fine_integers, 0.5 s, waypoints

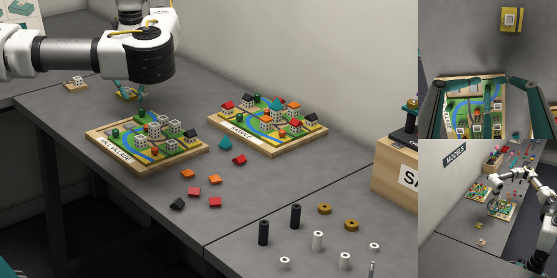R 473 -185 79, 2 -1 -100, 84 -55 2, 31, tips 0 -22 199, 19 11 199, -19 11 199. Base. Camera -402 -1537 833, 56 67 -48, 77 -63 1
47262,-18481,7921,27494,14826,152,3108,0,-2243,19885,1880,1101,19874,-1870,1082,19885,0,0,0

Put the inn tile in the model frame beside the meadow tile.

46627,-4734,9029,30750,6643,-45,3494,0,-2368,19984,2101,1172,19953,-1940,1111,19882,-1,43,-2
